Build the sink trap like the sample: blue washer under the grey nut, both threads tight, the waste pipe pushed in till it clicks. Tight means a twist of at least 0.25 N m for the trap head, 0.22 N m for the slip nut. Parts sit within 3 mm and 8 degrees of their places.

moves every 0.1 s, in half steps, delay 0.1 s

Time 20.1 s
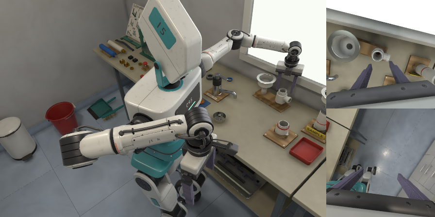C541 R506677359500600500447500415128e431618354 L645745545500600499591500459064e572667562

L511496534502468499500
L506498519502482499500
L503498508
hold
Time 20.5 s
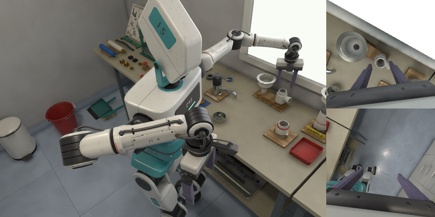C541 R506677359500600500447500415128e431618354 L646744550500600500596500474064e573667561

L500500500500500500500
hold
L500508500
L499520498
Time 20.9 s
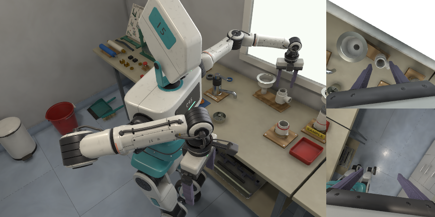C541 R506677359500600500447500415128e431618354 L646745550500600500596500474064e573667561

L499530498
L499536498
L499536498
L500528500
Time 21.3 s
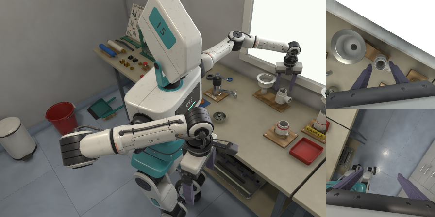C541 R506677359500600500447500415128e431618354 L646752550500600500596500474064e573669560

L500518500
hold
hold
L500500500500500500476
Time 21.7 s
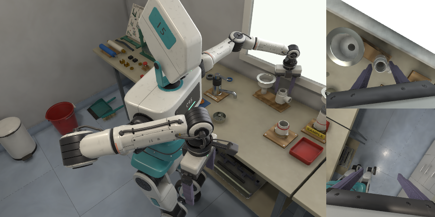C541 R506677359500600500447500415128e431618354 L646754550500600500596500474064e574669560

hold
hold
hold
hold
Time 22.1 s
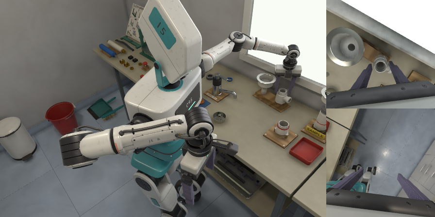C541 R506677359500600500447500415128e431618354 L646755550500600500596500474045e574669560

hold
hold
L500498500500500500494
hold
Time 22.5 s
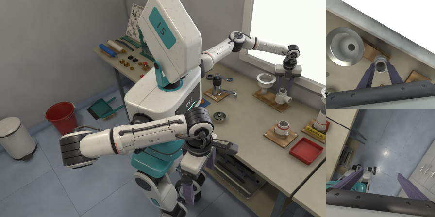C541 R506677359500600500447500415128e431618354 L646755550500600500596500474044e574669560

hold
L500500500
L500498500
L500484500
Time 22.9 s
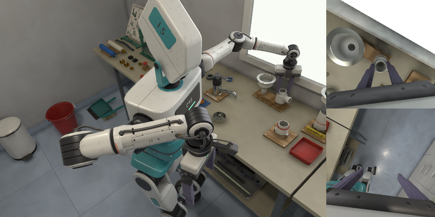C541 R506677359500600500447500415128e431618354 L646754550500600500596500474044e574669560

L500466500
L499452498500498500500
L499442496500494500500
L496432487500480500500
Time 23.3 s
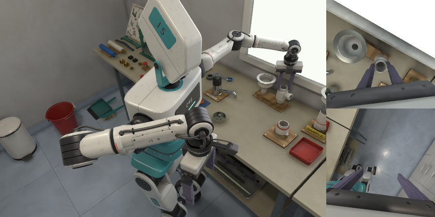C541 R506677359500600500447500415128e431618354 L646745549500600500597500476044e572668562

L491430473500460500500
L489440461500440500500
L487454454501428502500e501484496
L485466448501422502500e501484496
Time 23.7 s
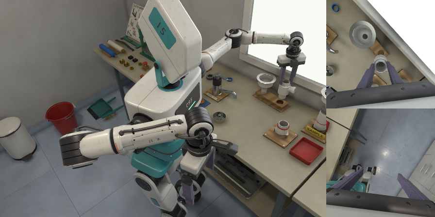C541 R506677359500600500447500415128e431618354 L644732542500600500599500517044e571665562

L485474448500418500500
L485480448498416501500
L485484448498418501500
L484488446500418500500
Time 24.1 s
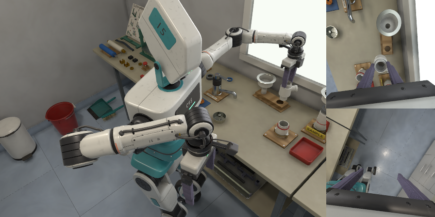C541 R506677359500600500447500415128e431618354 L640727530500600500570500571044e572663561

L482490447500418500500
L482492447500418500500
L483494444498418501500e507488489
L483496444498418501500e508482487
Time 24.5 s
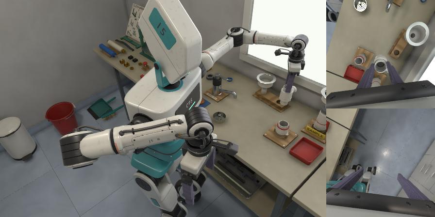C541 R506677359500600500447500415128e431618354 L637725518500600500516500599044e574662559

L484494446500416500500
L484496446500416500500
L483496444500418500500
L483498444500418500500
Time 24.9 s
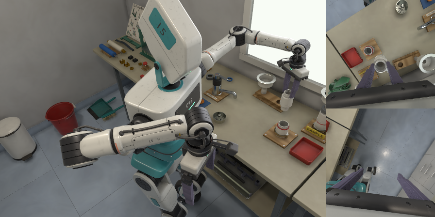C541 R506677359500600500447500415128e431618354 L633724506500600500455500589044e576659555

L484500446498418501500
L484502446498420501500
L485504448500422500500e511484477
L487508456500432500500
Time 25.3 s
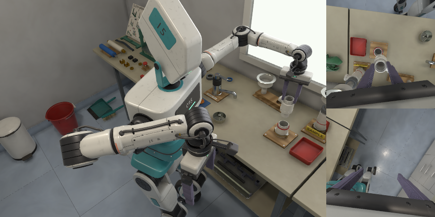C541 R506677359500600500447500415128e431618354 L630725495500600500412500547044e579657550

L489510466500444500500
L493514479500460500500
L499512490498474501500
L499508498498486501500
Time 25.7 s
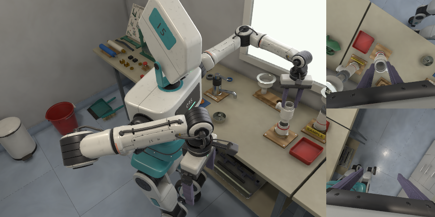C541 R506677359500600500447500415128e431618354 L628727489500600500401500517044e581656548

hold
hold
hold
L499512498500498500500
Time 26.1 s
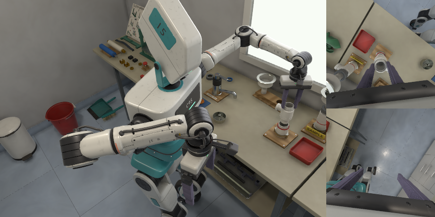C541 R506677359500600500447500415128e431618354 L628728489500600499401500515044e581657548

L499526496
L497536497
L497540499
L500542500
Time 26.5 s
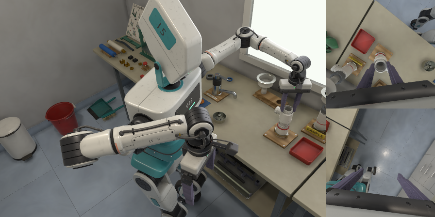C541 R506677359500600500447500415128e431618354 L627735489500600500401500514044e581659548

L501540502
L500534500
L500526500500508500500
L500512500500548500500e503498495
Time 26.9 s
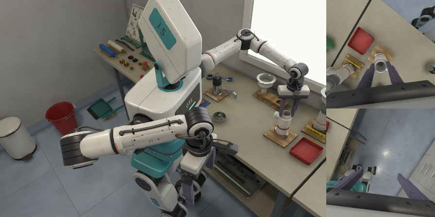C541 R506677359500600500447500415128e431618354 L628743489500600500401500516044e582661547

L500506500500592500500
L500506500500614500500
L500506500500618500500
L500506500500618500500
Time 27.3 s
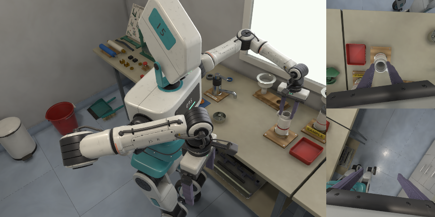C541 R505677359500600500447500415128e431618354 L628743489500600500441500581044e582661547

L502506499500620500500e500500500
L502506499500620500500
L501506497499618498500
L501506497499618498500
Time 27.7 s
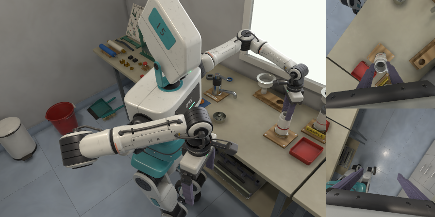C541 R505677359500600500447500415128e431618354 L628743489500600500525500597044e582662547

L501506497500620500500e500500500
L501506497500620500500
L501506497500618500500
L501506497500618500500
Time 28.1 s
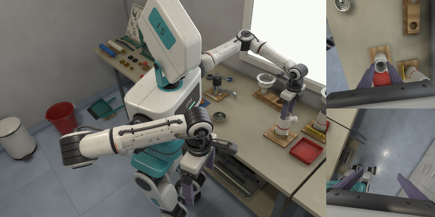C541 R505677359500600500447500415128e431618354 L628743489500600500591500541044e582663548

L501506497500618500500e501500497
L501504497500618500500
L499504498500620500500
L499504498500620500500
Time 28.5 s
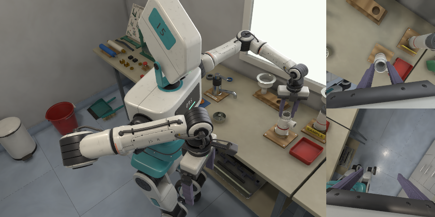C541 R505677359500600500447500415128e431618354 L628743489500600500589500455044e582663548

L499504498500618500500e500500500
L499504498500618500500
L499504498500620500500
L499504498500620500500
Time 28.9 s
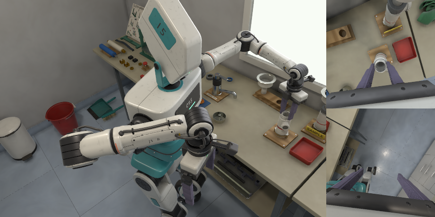C541 R506677359500600500447500415128e431618354 L628743489500600500521500402044e582664548

L499504498500618500500e501498497
L499504498500612500500
L499504498500600500500
L499504498500560500500
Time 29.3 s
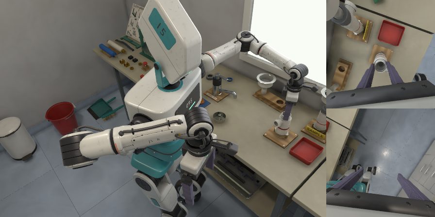C541 R505677359500600500447500415128e431618354 L628743489500600500442500418044e582664548

L499504498500522500500
hold
hold
L500500500
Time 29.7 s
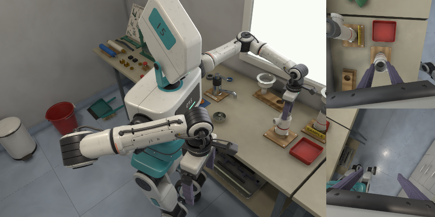C541 R505677359500600500447500415128e431618354 L628743489500600500435500424044e582664548

hold
hold
hold
L500500500500500500511
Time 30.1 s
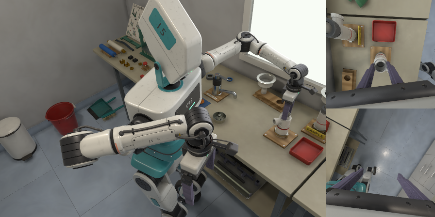C541 R506677359500600500447500415128e431618354 L628743489500600500435500424044e582664548

hold
hold
hold
L500500500500496500500
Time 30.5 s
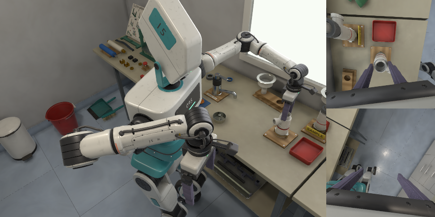C541 R506677359500600500447500415128e431618354 L628743489500600500435500424055e582664548

L500500500500460500500
L499502498500414500500
L498502501500390500500
L498500501500384500500e501494497
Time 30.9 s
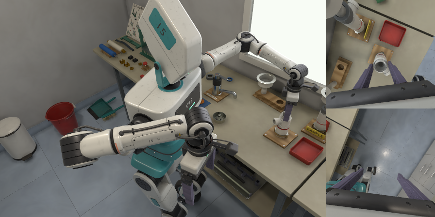C541 R506677359500600500447500415128e431618354 L628743489500600500483500401055e582665548

L500500500500384500500
L501500497500384500500
L500500500500382500500
L500500500500382500500
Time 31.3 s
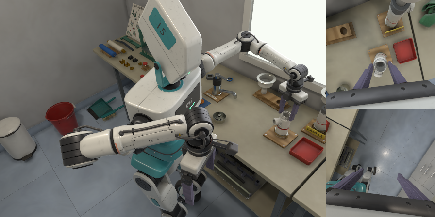C541 R506677359500600500447500415128e431618354 L628743489500600500566500425055e582664548

L500500500500384500500e498492501
L500500500500384500500
L500500500500384500500
L500500500500384500500
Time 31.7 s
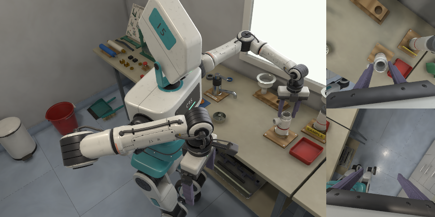C541 R506677359500600500447500415128e431618354 L628743489500600500600500503055e582663547

L500500500499384498500e500498500
L500500500499382498500
L500500500500382500500
L500500500500384500500e501496497
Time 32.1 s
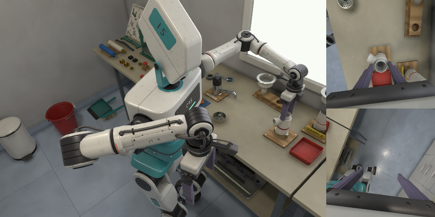C541 R506677359500600500447500415128e431618354 L628743489500600500561500579055e582663547

L500500500500384500500
L500500500500384500500
L500500500500384500500e498494501
L500500500500384500500
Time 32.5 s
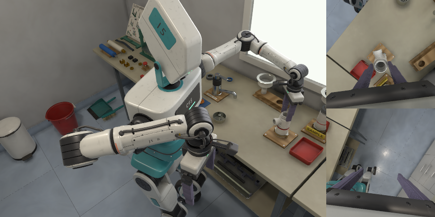C541 R506677359500600500447500415128e431618354 L628743489500600500478500597055e582662547

L500500500500382500500
L500500500500382500500
L500500500500384500500e498492501
L500500500500386500500
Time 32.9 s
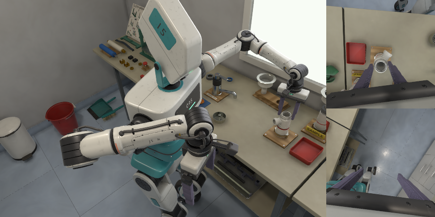C541 R506677359500600500447500415128e431618354 L628743489500600500410500544055e582661547

L500500500500404500500
L500500500500428500484
L500500500500458500500
hold
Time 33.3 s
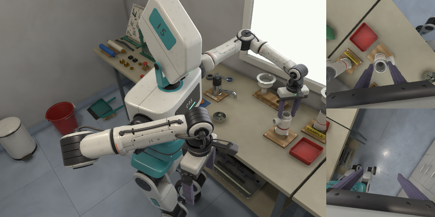C541 R506677359500600500447500415128e431618354 L628743489500600500401500490054e582661547

L500500500500498500500
hold
hold
L498500501500504500493
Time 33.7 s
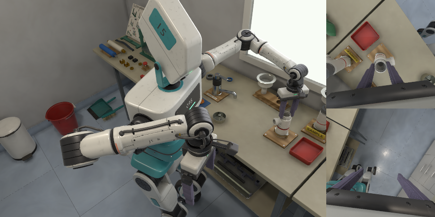C541 R506677359500600500447500415128e431618354 L628743489500600500401500489044e582661547

L498500501500540500504
L500500500500586500500e501498497
L500500500500610500500
L500500500500616500500
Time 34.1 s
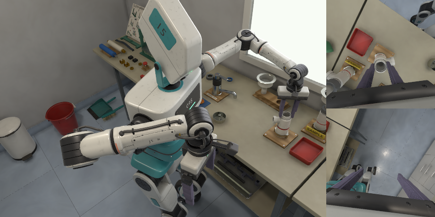C541 R506677359500600500447500415128e431619354 L628743489500600500409500541044e582661547

L500500500500616500500
L500500500500616500500e500500500
L500500500500618500500
L500500500500618500500
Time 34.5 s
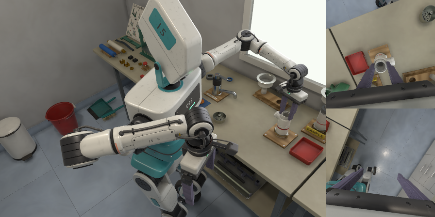C541 R506677359500600500447500415128e431618354 L627743489500600500475500597044e582662547

L500500500500616500500
L502500499500616500500e501498497
L501500497500616500500
L501500497500616500500
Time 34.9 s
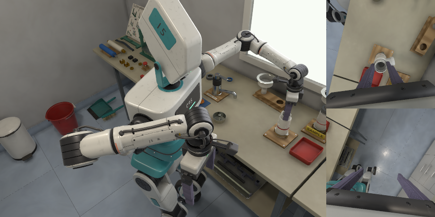C541 R506677359500600500447500415128e431618354 L627743489500600500558500581044e582663547

L501500497499618498500
L501500497499618498500e500500500
L499500498500616500500
L499500498500616500500
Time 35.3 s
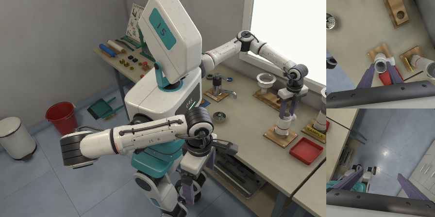C541 R506677359500600500447500415128e431618354 L628743489500600500600500506044e582663548

L499500496500618500500
L499500496500618500500e500500500
L499500496500616500500
L499500496500616500500
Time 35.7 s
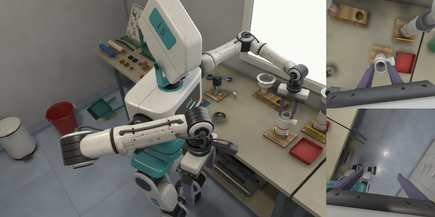C541 R506677359500600500447500415128e431618354 L628744489500600500568500427044e582664548

L497500497498618501500e500500500
L497500499498618501500
L497500499500616500500
L497500499500614500500
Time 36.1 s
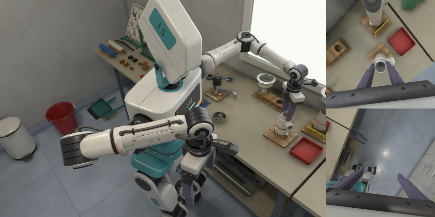C541 R506677359500600500447500415128e431618354 L628744489500600500486500401044e582664548

L497500499500598500500
L497500499500572500500e500498500
L497500499500542500500
hold
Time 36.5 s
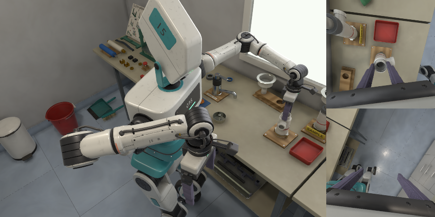C541 R506677359500600500447500415128e431618354 L628744489500600500436500423044e582665548

hold
L498500501500500500511
hold
hold
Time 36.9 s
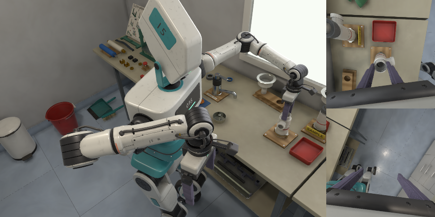C541 R506677359500600500447500415128e431618354 L628744489500600500435500424044e582665548

hold
hold
L500500500
L500500500500496500500
